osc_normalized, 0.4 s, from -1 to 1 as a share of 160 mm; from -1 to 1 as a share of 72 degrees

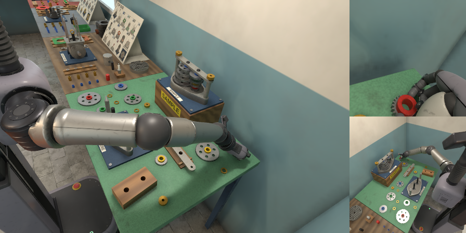R 684 -358 4, 39 24 -89, 50 -86 -1, 17, tips 14 19 91, 14 60 91, 5 37 56, -8 34 50. Base. Camera 137 -608 636, 46 59 -67, 83 -54 10

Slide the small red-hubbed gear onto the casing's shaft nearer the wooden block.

[0.000, 0.000, 0.000, 0.000, 0.000, 0.000, 0.94, 0.000, 0.000, 0.000, 0.000, 0.000, 0.000, 0.000, 0.000, -0.009, 0.000, 0.000, -0.007, 0.000, 0.000, 0.000]
